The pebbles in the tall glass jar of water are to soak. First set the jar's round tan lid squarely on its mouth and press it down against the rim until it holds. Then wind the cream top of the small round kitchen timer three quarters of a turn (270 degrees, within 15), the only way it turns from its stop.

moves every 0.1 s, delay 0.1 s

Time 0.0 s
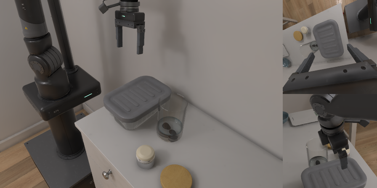C540 R491596428498597475436518575110e396527468

hold
R502501494500498500500
R505504485499494500500
R509508474499489501500
R513510466498485501500
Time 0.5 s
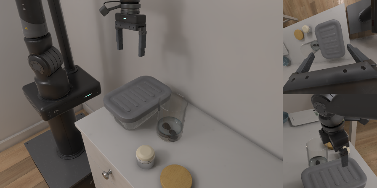C540 R492597423499597474432518571110e397527468

R515511460498483501500
R516512457497482501500
R516513456497481501500
R516512456497481501500
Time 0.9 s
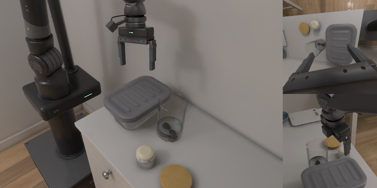C540 R500603404504596472414518547110e408528462

R516512457496481501500
R516512457496482501500
R516512456496482501500
R516512456495482501500
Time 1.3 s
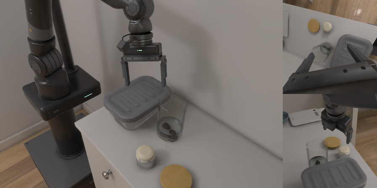C540 R507608385511595469404517521110e417531454

R516512457495482501500
R516512457495482502500
R515515458494482502500
R515518459494482502500
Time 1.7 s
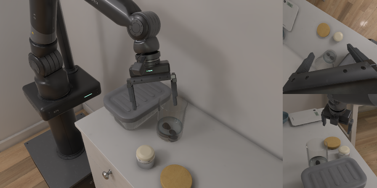C540 R513613368516593466401515496110e424534447

R514522462494482502500
R514527465494482502500
R512533468493483502500
R511539472493483502500
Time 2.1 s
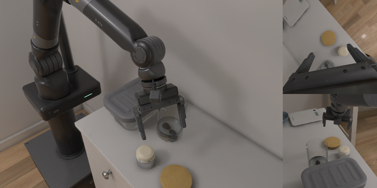C540 R519624352522590463406510469110e431540436

R509543477493484503500
R508545481494485503500e515517481
R505539487495488502500
R503530492496492501500
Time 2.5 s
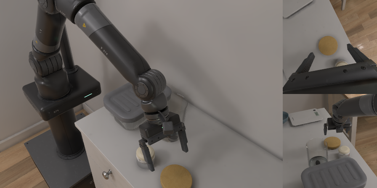C540 R523644342527588460416501446110e439549424

R502517496498495500500
R501507499499498500500
hold
hold
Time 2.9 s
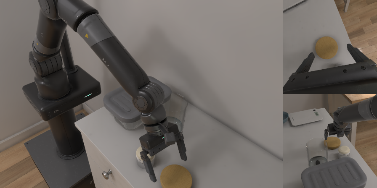C540 R523649341529587460419500442110e440551422

hold
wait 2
R508508501
R516517501
R516523499
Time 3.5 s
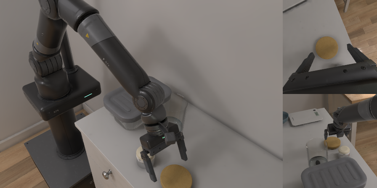C540 R524650341529587460418500442110e441551422

R511522495
R508520494
R505516495
R503509497
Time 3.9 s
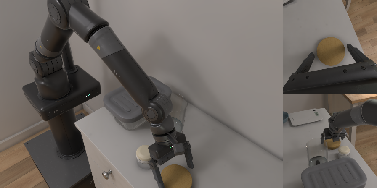C540 R530660339528587460418500442110e448559418

hold
hold
R499499500500500500479
R499500500
hold
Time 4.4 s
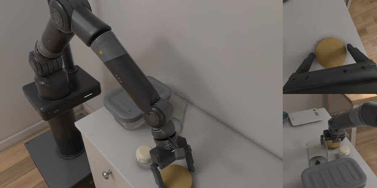C540 R530662338528587460418500442110e448559417

hold
hold
hold
hold
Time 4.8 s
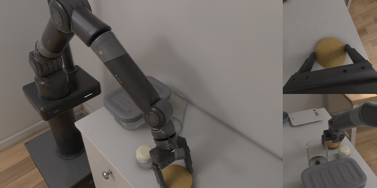C540 R530662338528587460418500442098e448559417

hold
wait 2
R500489500
R500478500
R499466501500499500500
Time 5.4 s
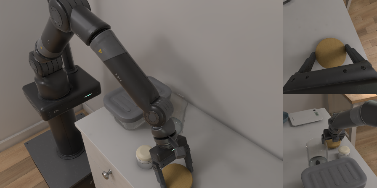C540 R530659338529587460418500442098e447559418

R498459504500498500500
R495453507501497500500
R492453511501495500500e478480512
R488455515501492501500
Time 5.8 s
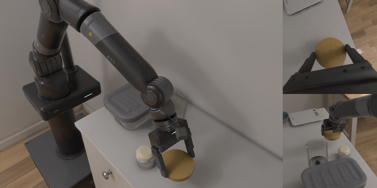C540 R528638341531587461421500438098e438550422

R486458521501490501500
R482462525501488500500e460479508
R480466528500487500500e455481504
R480475525500488500500e459485503
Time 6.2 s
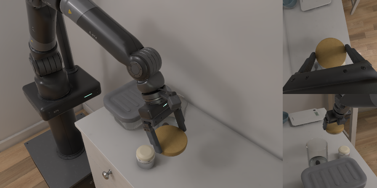C540 R521622352536587467433500426098e422540426

R483482523501489500500e462491498
R485486521501489499500e461495491
R487488518500491499500e464498489
R490491514500493500500e473500491
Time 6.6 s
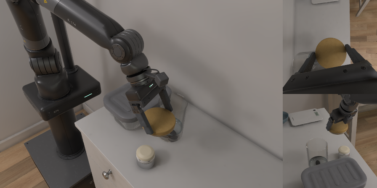C540 R515615360541587473444500417098e410537426

R495496507e486501494
hold
hold
hold
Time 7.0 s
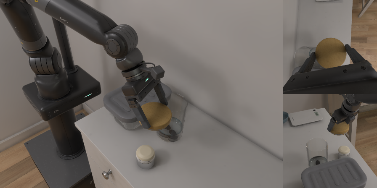C540 R513614363542587475448500415098e403538423

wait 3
R505500508e500500500
R511500517e500501498
R517500525e502502497
R520501530e506501500
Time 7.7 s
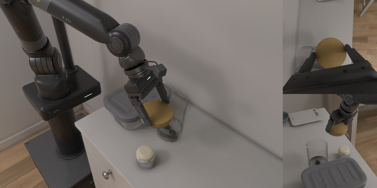C540 R515614366542587474448500415098e403538423

R522501533
R522501533
R522501532
R520502530
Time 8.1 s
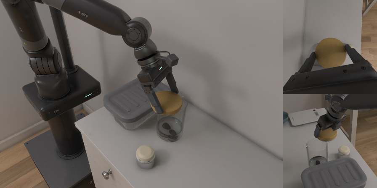C540 R524615380542587474448500415098e407538424

R514507521
R507512512
R502513504
R500512501
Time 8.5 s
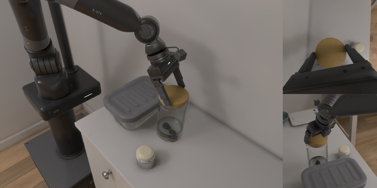C540 R531618389542587474448500415098e412538426

R500510500
R500508500
R500505500
hold
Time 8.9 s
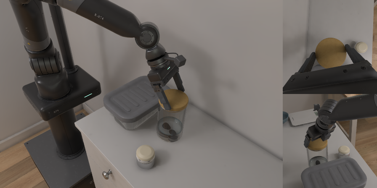C540 R531622390542587475448500415098e413539425

hold
hold
hold
R500503500
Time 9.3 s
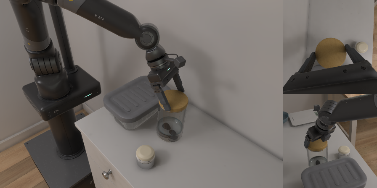C540 R531623390542587475448500415098e414539425

R500506500
R500508500
R500508499
R500509499501500501500
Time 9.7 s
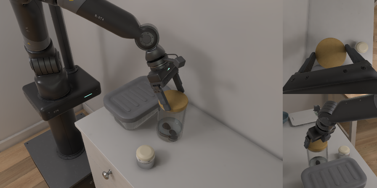C540 R531623390542587474448500415098e414538425

hold
hold
R500505499
R500502500500500500500
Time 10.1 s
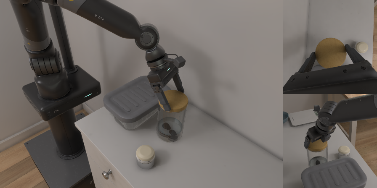C540 R531623390542587474448500415098e414539425

R500501500
hold
hold
R500501500500500500512
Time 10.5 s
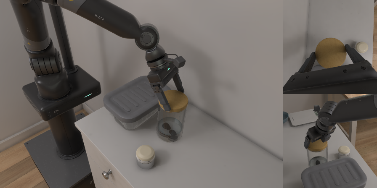C540 R531623390542587474448500415098e414538426

hold
hold
hold
hold
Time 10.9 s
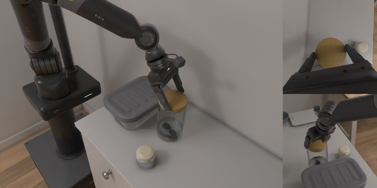C540 R531623390542587474448500415102e414538425

R500500500
hold
hold
R500489500
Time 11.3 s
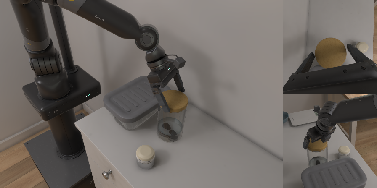C540 R531624390542587474448500415110e414539425

R499477498501500500500
R493471491503502502500
R486473482506504505500
R478483472508506509500
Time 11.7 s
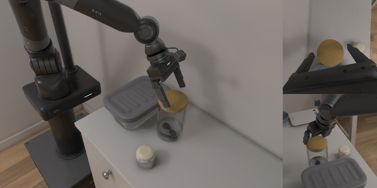C540 R529616388541588475447501415110e412538426

R472496464510507511500
R470503461511508512500
R470505462511509512496
R472513465510509512500
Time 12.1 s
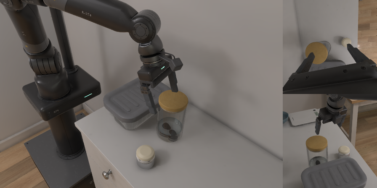C540 R518612374525596485438504422110e411542418

R474523467509508512487
R480535476507507511500
R487544486505505508478
R494547494503503506500
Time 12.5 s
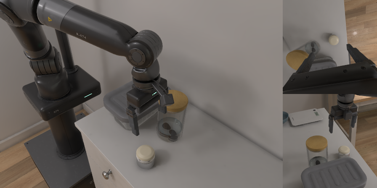C540 R507621360507600496428503430103e414550407

R498545498502502504490
R499535501501502502500
R499524501500501501500
R500512501
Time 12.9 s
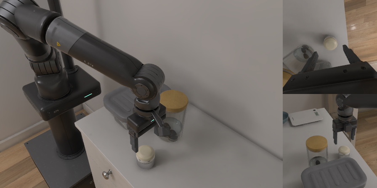C540 R506640359501600500426501433084e418556401

hold
R500500500500500500500
hold
hold
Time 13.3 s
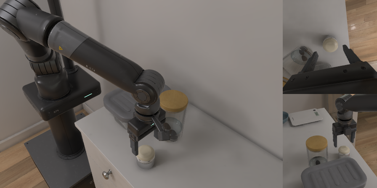C540 R506643359500600500426500433084e418557400

hold
hold
R500507500500500500497
R500515500500500500494
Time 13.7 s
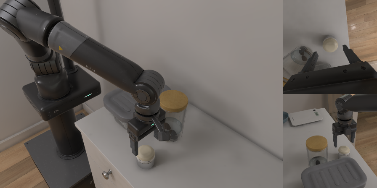C540 R506644359500600500426500433084e418557400

R499520500
R499520500500500500492
R499518500
R499515500
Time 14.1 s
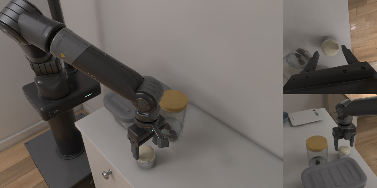C540 R506651359500600500426500433076e419559398

R499508500
R500502500
hold
R500500500500500500475
